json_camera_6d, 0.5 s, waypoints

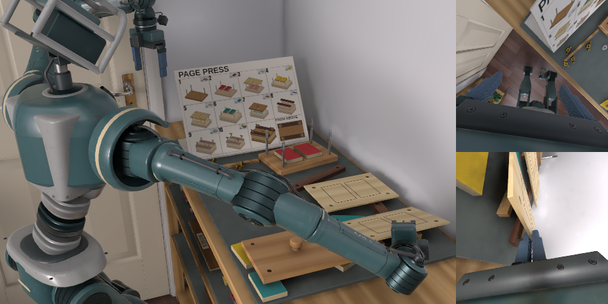R 395 181 1088, 34 -20 92, -12 -98 -17, 4. L -235 -250 1479, 4 90 43, 72 27 -63, 110. Base. Camera 708, -4 -90 -43
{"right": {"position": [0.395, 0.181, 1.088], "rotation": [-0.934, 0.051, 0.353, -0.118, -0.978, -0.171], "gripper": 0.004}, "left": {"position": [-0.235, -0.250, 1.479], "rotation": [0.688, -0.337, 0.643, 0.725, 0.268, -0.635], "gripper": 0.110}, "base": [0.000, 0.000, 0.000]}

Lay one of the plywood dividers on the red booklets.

{"right": {"position": [0.387, 0.108, 1.063], "rotation": [-0.937, 0.056, 0.346, -0.120, -0.979, -0.167], "gripper": 0.000}, "left": {"position": [-0.235, -0.250, 1.479], "rotation": [0.688, -0.337, 0.643, 0.725, 0.268, -0.635], "gripper": 0.110}, "base": [0.000, 0.000, 0.000]}
